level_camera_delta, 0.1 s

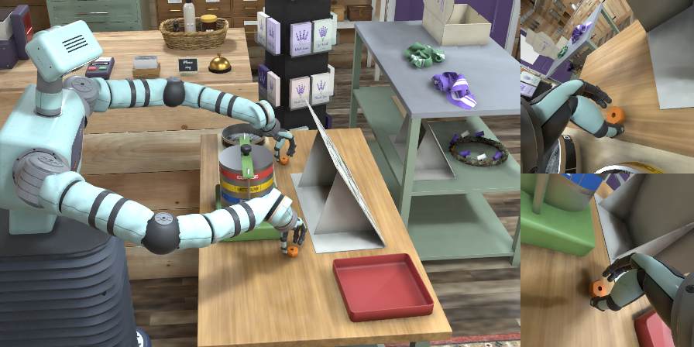R 72 1033 1385, 0 100 0, 59 0 81, 41, tips 12 12 104, 18 66 105, 4 66 105. L 69 1036 1873, -1 100 -1, -72 -1 -69, 43, tips 13 -12 104, 18 -67 106, 3 -67 105. Base. Camera 1847, 0 51 86, 100 1 0

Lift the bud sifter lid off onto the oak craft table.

R500494500500501500501t500499500i500499500m500500500 L499497499500500498494t500496500i500504499m500504500 B500500500
